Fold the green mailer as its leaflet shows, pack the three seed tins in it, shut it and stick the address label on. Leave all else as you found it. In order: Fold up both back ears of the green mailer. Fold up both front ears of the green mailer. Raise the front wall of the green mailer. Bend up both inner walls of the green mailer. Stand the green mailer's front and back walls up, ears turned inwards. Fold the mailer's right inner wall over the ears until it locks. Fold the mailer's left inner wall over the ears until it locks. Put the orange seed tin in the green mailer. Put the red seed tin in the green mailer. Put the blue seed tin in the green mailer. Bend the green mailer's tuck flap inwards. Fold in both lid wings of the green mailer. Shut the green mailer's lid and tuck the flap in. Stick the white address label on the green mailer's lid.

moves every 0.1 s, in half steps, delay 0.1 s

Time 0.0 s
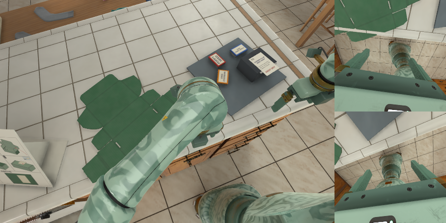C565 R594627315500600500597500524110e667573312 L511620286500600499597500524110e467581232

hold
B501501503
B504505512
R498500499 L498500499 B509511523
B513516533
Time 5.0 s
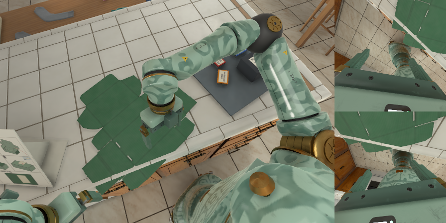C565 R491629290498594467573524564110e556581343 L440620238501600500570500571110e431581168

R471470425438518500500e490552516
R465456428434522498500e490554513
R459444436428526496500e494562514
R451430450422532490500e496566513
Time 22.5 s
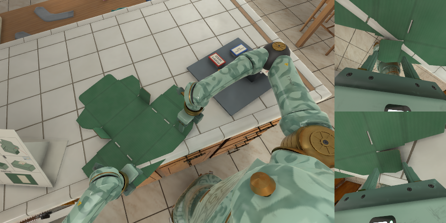C565 R512672316488599488569517571065e584614355 L460674263512598513569482570064e422615191

R477468474482502518500 L525470520516502482500
R479472479484500516500 L520470520514500483500
R480470480484500516500 L518468518516500484500
R483470480486500514500 L518470516516500487500
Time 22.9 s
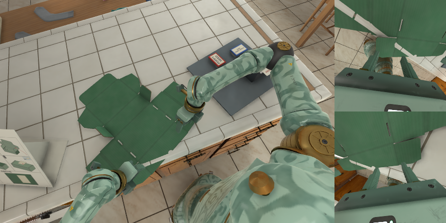C565 R508666312477594476566533567060e587614355 L464667267524594524566466567060e422615188

R499460496490500510500 L504462501510500490500
R517452517493500507490 L486454483507500493490
R532468530493500507500 L470468467506500494500
R541490538493500507477 L462490459506500494476
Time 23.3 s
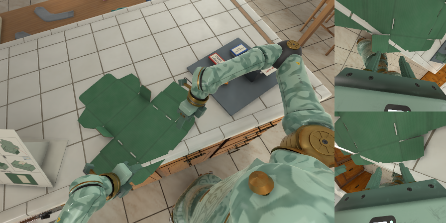C565 R510657314469590469563544564050e596613354 L462658265530590531563457564050e423613179

R544510541494500506500 L458510457507500493500
R542522543494500506481 L458522457507500493481
R541530538494500506500 L461528460506500494500
R535534533494500506495 L466534466506500494495
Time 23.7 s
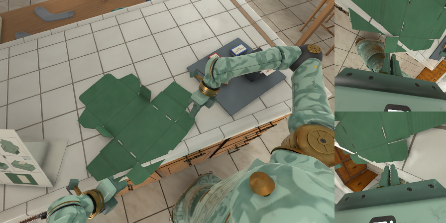C565 R518660322465587465561549562005e608615352 L454661256534587536561451562004e426615167

R523548523494500506500 L479548479506500494500
R510560510494500506500 L492560491506500494500
R503564503494500506500 L499564499506500494500
R500558500496500504500 L499558501506500494500
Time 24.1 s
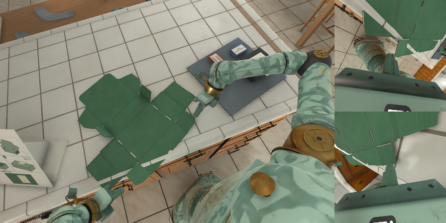C565 R522671326461583461558555560000e616618348 L451673253538584539559445560000e429619159

R501536499497500503500 L500536500
hold
L501500499
hold
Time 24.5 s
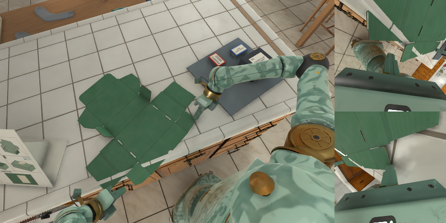C565 R522677326460582459557557559000e616621348 L450679253540582541558443558000e429621159

R500500500
hold
R500490500 L499478496
R501474501 L496444493
R503466503503500497510 L501426499497500503510
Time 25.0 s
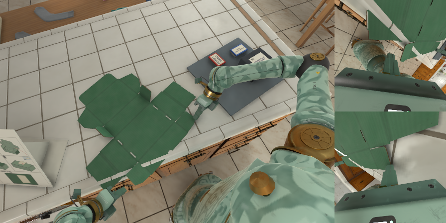C565 R522676326460582459557557559000e617620348 L450676252540582541557443559000e430619158

R500468503509500492500 L514432511493500507509
R494478500514498486516 L531456531486498511520
R490490499517496483500 L545482548482498515500e467488589
R489498497518496482513 L555500558480498520533
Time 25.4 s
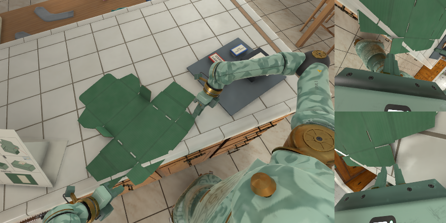C565 R522670326465587464560550562021e614618349 L453664255535586536560449562000e427617163

R490500499520498480500 L558504558479498521500
R490498499521498482512 L559502557477498520534
R489498497521498482500 L558502558479496518500
R489498497521498482513 L558502558480496520513
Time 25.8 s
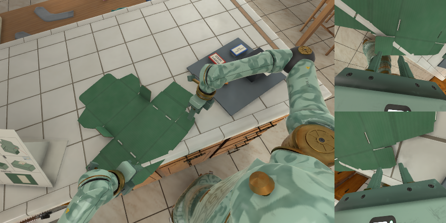C565 R519670326480596479565529570046e600617354 L467664270520596519566472570046e422611199

R492498497520498480500 L558502558480498520500
R493504496514498486500 L556508554480498520511
R494514497507498493500 L552520550482498518500
R497522497503498497500 L539542537487498513500
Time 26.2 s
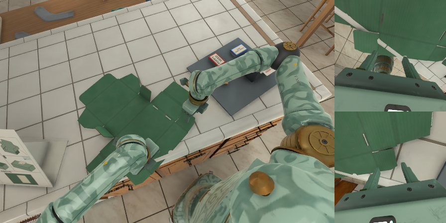C565 R517671325492599492566511574059e590615355 L479666282504600504567494574070e432603228

R499526496 L518566518
R497524494 L504566504500500500500
R499520496 L500546497
R501518499 L501526499
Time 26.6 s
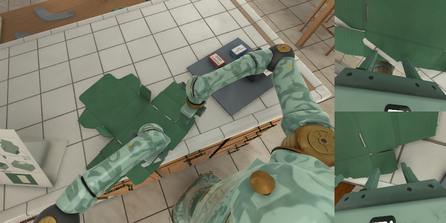C565 R517676325493599492566510574059e589618355 L482679286500600499566501575070e435610234

R501518499 L501522499
R496512496 L500518500e499522496
R492506491
R487502487
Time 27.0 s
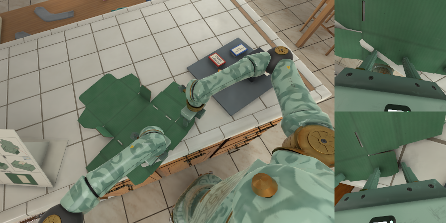C565 R517679324493599492566510574060e588619355 L482681286499600500566501575070e435612234

R484502484
R486502489
hold
hold
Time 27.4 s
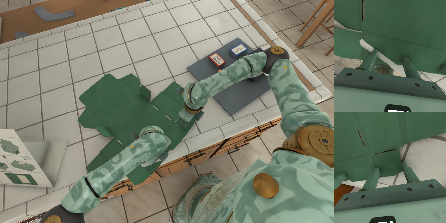C565 R515679322494600493566509574062e585619355 L482681286499600500566501575070e435612234

R490486493493500507500
R489472491490500510508
R487464490487500513500
R486464489486500514500
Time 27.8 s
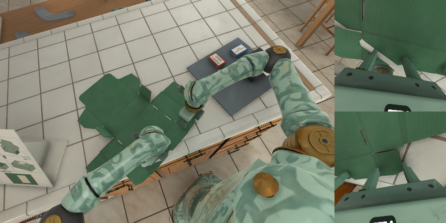C565 R515677322492599491566512574063e587618355 L482681286499600500566501575070e435612234

R483466486486500514500
R482468484486500514500
R482470482484500513500
R482470482484500513500
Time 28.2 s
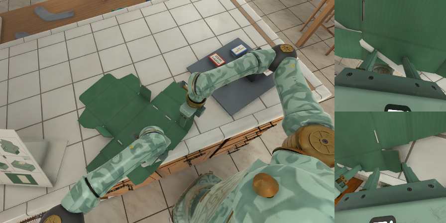C565 R513669320483597481564525572061e590616355 L482681286499600500566501575070e435612234

R480472480486500514510
R483472483487500513500
R496462499489500508489
R513454518493500507481
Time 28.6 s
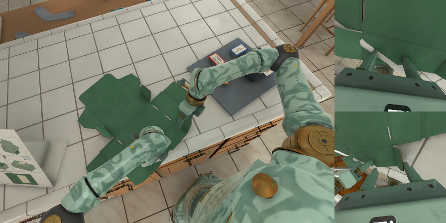C565 R509662315474592470561540568071e593616354 L482681286499600500566501575070e435612234

R528468534494500506500
R538492541493500504477
R538510544491500506500
R537518545494500506479
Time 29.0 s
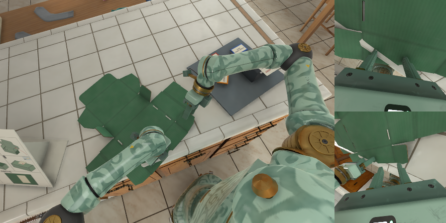C565 R515657323469589466559546566029e606615352 L482681286499600500566501575070e435612234

R538524544494500506500
R535524541494500506500 L500512500
R523522526 L500480500
R507520510497500500500 L500444497501500499496
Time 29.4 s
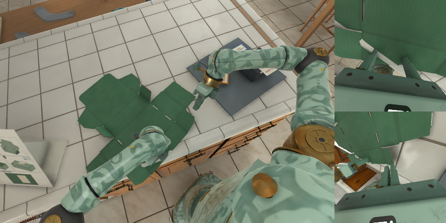C565 R522661331465586462557551564004e614616349 L482681286499600500566501575070e435612234

R500518500 L494418491503500497500
R501516499499500501500 L486420483506502494482
R501518499 L472446466514502489500
R499518499499500501495 L455474449521500482482
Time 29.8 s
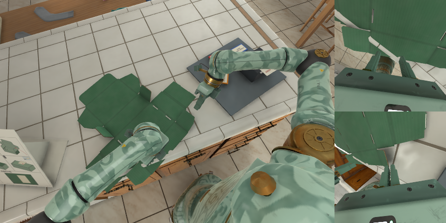C565 R523665332465585460557553563004e615618349 L481666285502600502567497574048e433602230

R497516497 L445490439523500477500e450548364
R500516497499500501500 L444492438523500477481
R503518500 L446494440524500479500
R503518500499500501500 L448494442523500480490
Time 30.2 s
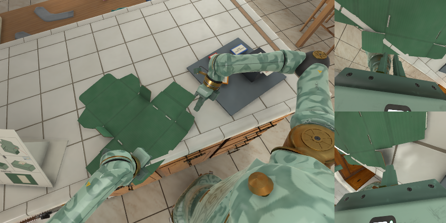C565 R523670332464584459556554563000e616619348 L469662271519596521564471571011e422612193

R501518499499500501500 L446500440520500480500
R500518500499500501500 L448508442520500480500
R500518500499500501500 L459532453517500483500
R500518500499500501500 L473558470513500487500
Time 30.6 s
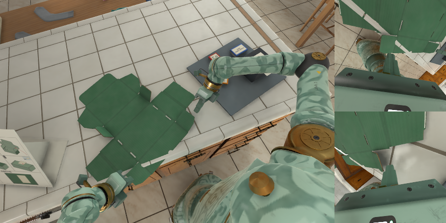C565 R523673332463583458555556562000e616620348 L459662260531588535559453566000e425616170

R501518501499500501500 L487574487510500490500
R500516500499500501500 L497576497509500494500
R501510499 L500548500
L500516500
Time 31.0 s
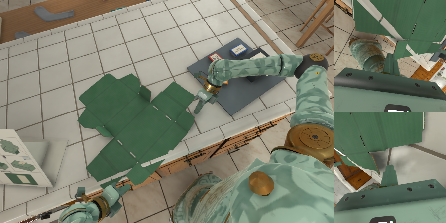C565 R523677332462582457555557561000e616622348 L455677256538582542555443561000e428622161

L501502499500500500500
hold
hold
R504460504 L499480499
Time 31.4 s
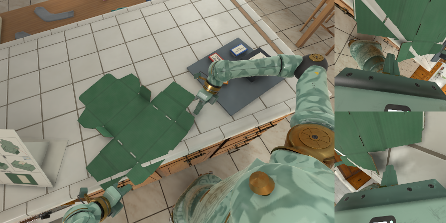C565 R523678332462582457555557561000e616622348 L455679255538582543555443561000e429623161

R506422506500500500510 L497464497499500501512
R492424489506500494500 L503466500490500507500
R473446470513500487524 L510474507483500514521
R453472453521500482500e424486528 L511486514479500518500
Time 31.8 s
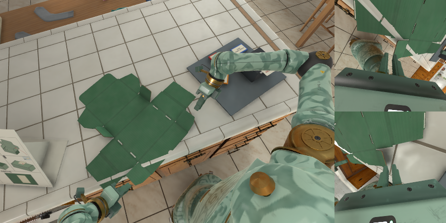C565 R523665332463583459556555562010e616618348 L455673255536584540556446563012e428621162

R444494440524500479515e392484531 L513496516477500520515
R441502435526500477500 L516500516476500521500
R444504435526500477515 L516500516477500523514
R444502435526500477500 L516498516477500523500
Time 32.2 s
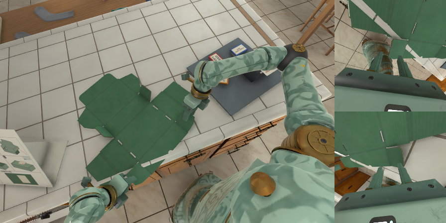C565 R510663318480595477563531571054e587614355 L458672259521595523563469571053e423618181

R444504435526500477514 L514500514477500520505
R444512438524500479500 L511508511483500514500
R451526445521500482500 L507516507490500510500
R470554465513500487500 L504522504
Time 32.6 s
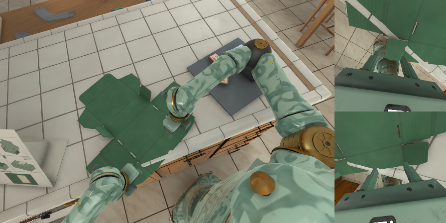C565 R500664306495600494566508575070e562607352 L461673262509599510566487574060e422615193

R492574486504500496500 L506526503
R501562499 L506524503500500500500
R503536500 L503520503
R501522499 L500518500
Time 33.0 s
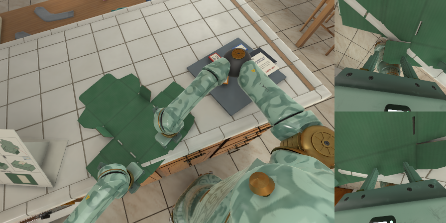C565 R496678302501600500566499575070e551613347 L462678263507599508566490574060e422618196

R501520499 L503516500
L508508506
R501514501 L511502511
L511500514
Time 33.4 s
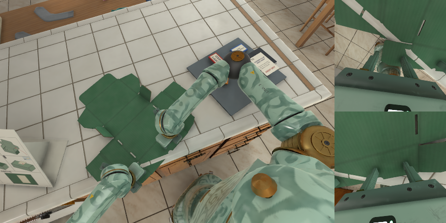C565 R496680301500600500566500575070e551614347 L462681263507599508566490574060e422619197

L511500514
hold
hold
L507486510504500496500
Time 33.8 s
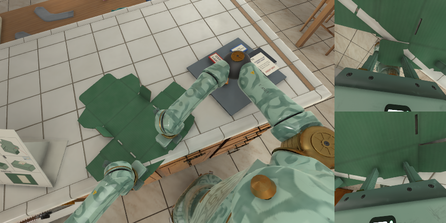C565 R496680301500600500566500575070e552614347 L464681265506600507566490574063e423619200

L507470510509500492500
L508464511513500490507
L511466514514500489500
L513466516514502486500
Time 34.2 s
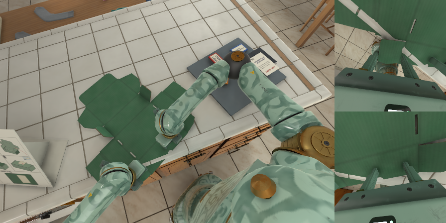C565 R496680301500600500566500575070e552614347 L464676265510599512565485574062e422617197

L514466517514502486500
L515468518516500487500
L516470518516500487500
L517474520514500486500
